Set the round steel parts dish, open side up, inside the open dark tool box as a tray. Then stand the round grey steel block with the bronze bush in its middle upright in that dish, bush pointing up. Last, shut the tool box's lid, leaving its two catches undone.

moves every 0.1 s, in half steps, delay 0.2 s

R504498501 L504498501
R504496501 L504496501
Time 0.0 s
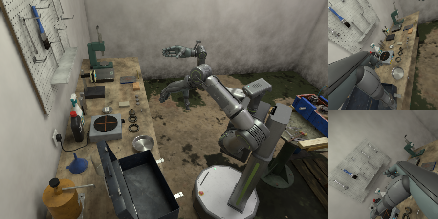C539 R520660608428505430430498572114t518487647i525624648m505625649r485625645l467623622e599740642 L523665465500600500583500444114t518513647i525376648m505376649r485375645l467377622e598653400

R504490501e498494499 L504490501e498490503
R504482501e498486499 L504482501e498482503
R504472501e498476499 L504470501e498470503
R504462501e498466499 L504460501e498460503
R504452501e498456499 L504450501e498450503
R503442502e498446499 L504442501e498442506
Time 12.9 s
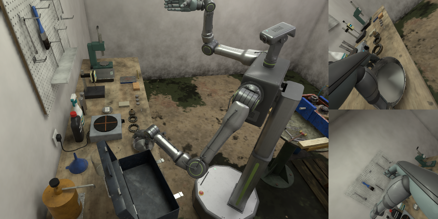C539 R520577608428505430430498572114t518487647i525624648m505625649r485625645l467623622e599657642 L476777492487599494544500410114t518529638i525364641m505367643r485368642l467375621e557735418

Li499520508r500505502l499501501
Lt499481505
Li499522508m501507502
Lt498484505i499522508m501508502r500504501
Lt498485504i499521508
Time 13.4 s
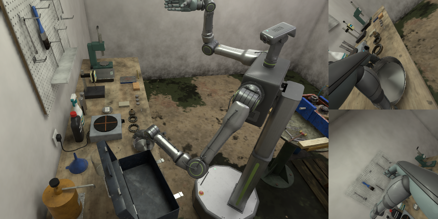C539 R520577608428505430430498572114t518487647i525624648m505625649r485625645l467623622e599657642 L477777492487599494544501410114t519524641i525362641m504369645r485372643l466377622e557735418

hold
Lt497485504i499524508
hold
L503490499
L504472498t497486504i499522508r501504501
L503444495
L503410492
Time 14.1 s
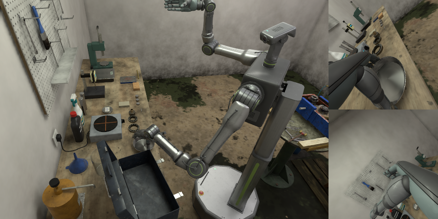C539 R520577608428505430430498572114t518487647i525624648m505625649r485625645l467623622e599657642 L477776492488599494544500410114t519524641i525362641m504369645r485372643l466376622e556735417

L502380489t496486503i499524507
L502360482
L502354468t496487503i499522507r500504501
L502358446
L504378418
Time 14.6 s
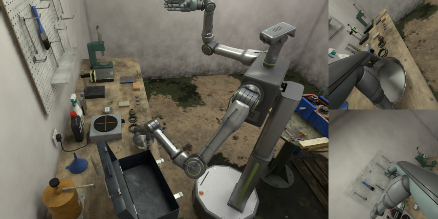C539 R520577608428505430430498572114t518487647i525624648m505625649r485625645l467623622e599657642 L477761490487599494544500410114t519524641i526362641m505369645r485373643l466376622e551726411

L508404392500502500500
L509432371
L511460358t496488503i498522508r501505502
L510480352
L508494349t495489503i498524508m501508502r501506502
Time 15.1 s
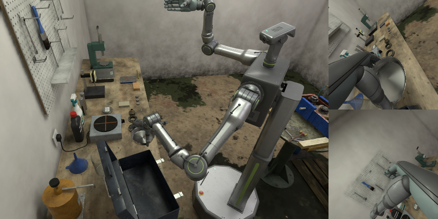C539 R520577608428505430430498572114t518487647i525624648m505625649r485625645l467623622e599657642 L477738472487599494543501410114t519524641i526362641m505369645r485373643l466376622e549691384

L507500353498502499500
L506502362r500507502
L504500375
L504500390
L505498402
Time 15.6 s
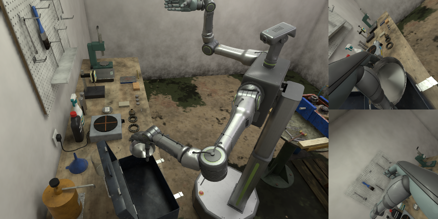C539 R520577608428505430430498572114t518487647i525624648m505625649r485625645l467623622e600657642 L478738444487599494542500409114t518525641i526363642m505369646r485373644l466376622e557657371

L507498415
L506496430
L506496444
L505494460
Lt497488503m502507501
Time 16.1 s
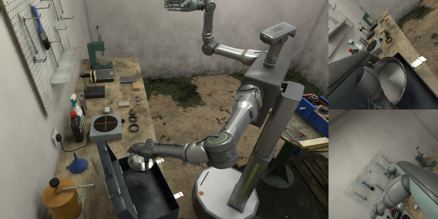C539 R520577608428505430430498572114t518487647i525624648m505625649r485625645l467623622e600657642 L479739428487599494542500409114t518525641i525363642m505370646r485374644l466376622e558643371

hold
hold
hold
hold
Li498524508r501506502
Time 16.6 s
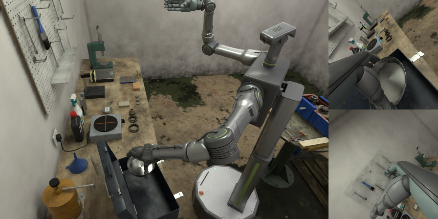C539 R520577608428505430430498572114t518487647i525624648m505625649r485625645l467623622e600657642 L478740423487599494542500409114t518525641i525363642m505370646r485374644l466376622e558640372

hold
L508500498
L508510498i498523507m501507501r501505501
L508536498
L508562498
L508592498
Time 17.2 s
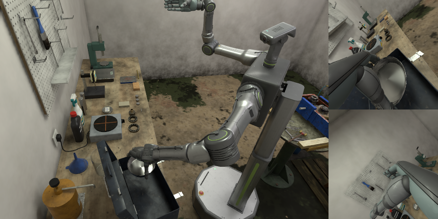C539 R520577608428505430430498572114t518487647i525624648m505625649r485625645l467623622e600657642 L479742423487599494542500409114t518526641i526363642m505370646r486374644l466376622e559644370

L506614499
L506622502500502500500
L505618503t497487503r500506502
L507596504
L505570503
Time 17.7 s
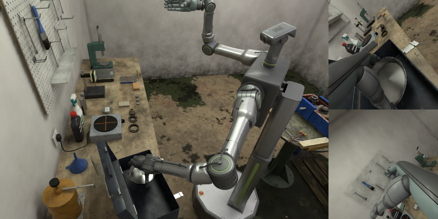C539 R520577608428505430430498572114t518487647i525624648m505625649r485625645l467623622e600657642 L479763422488599494542500409114t519526641i526364642m505370646r486374644l466376622e566678369

L506548502
L506536502
L504524501
hold
hold
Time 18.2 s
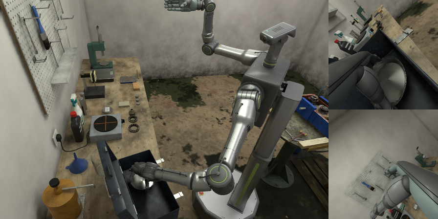C539 R520577608428505430430498572114t518487647i525624648m505625649r485625645l467623622e600657643 L479774423488599494541500409114t519525640i526364642m505370646r485374645l466376622e568691372

hold
L503498499t497488504i498520507m501505501r501504501
Lt498495502i499508503m501502500r500502500
L503498499500500500500t500500499i500499500m500499500r500499500
Lt500500499l500499499
Lt500500499i500500499m500499499r500499500
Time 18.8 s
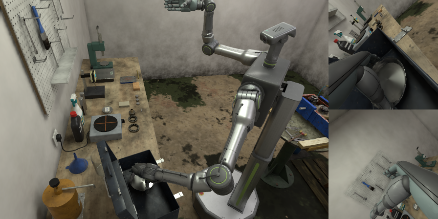C539 R520577608428505430430498572114t518487647i525624648m505625649r485625645l467623622e600657642 L480775423487599494541500409114t519526640i525363642m505370645r485374644l466376622e568693373

Lt501501500i500501500r500500499l500498498
Lt499502499i500500499m500498498r500498498l499493495
Lt501506496i500496496m500492494r500496497l500492495
Lt497508495i499493493m500488491r500492494l500487491
Lt497509493i499493493m500488492r500489491l499484487
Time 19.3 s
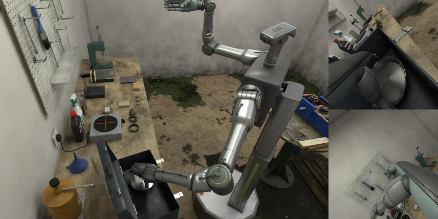C539 R520577608428505430430498572114t518487647i525624648m505625649r485625645l467623622e600657642 L479775423488599494541500409114t519529639i526360640m505367644r485371643l467376622e568693373

Lt498503497i500497496m500493495r500492493l499489491
Lt500499500i500500499r500491493
Lt501498502i500501501r500493495l499496496
hold
Lt500499500
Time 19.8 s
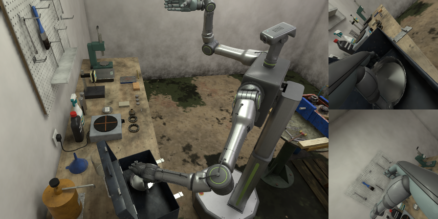C539 R520577608428505430430498572114t518487647i525624648m505625649r485625645l467623622e600657642 L479775423488599494541500409114t518536633i525354633m505354634r485358632l466360610e568693373

Lr500499500
Lt500499500
hold
hold
L504478501
L504458501
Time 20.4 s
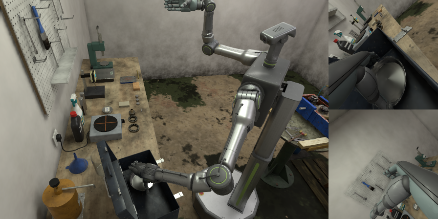C539 R520577608428505430430498572114t518487647i525624648m505625649r485625645l467623622e600657642 L479775423488599494541500409114t518534634i525355634m505354634r485354630l466359608e568693373

L503436499
L503418499
L503394499
L503372499
L502366504502500501500
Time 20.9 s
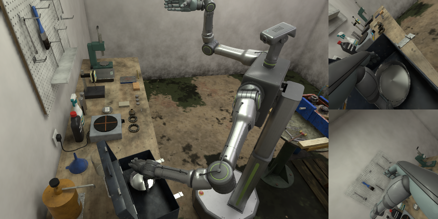C539 R520577608428505430430498572114t518487647i525624648m505625649r485625645l467623622e600657642 L479766422487599494541500409114t518534634i525355634m505354634r485354630l466359608e567685370

L498372511504502505500
L484386538506506516500
L469400564509510530500
L457424589514514541500
L454448604518514546500
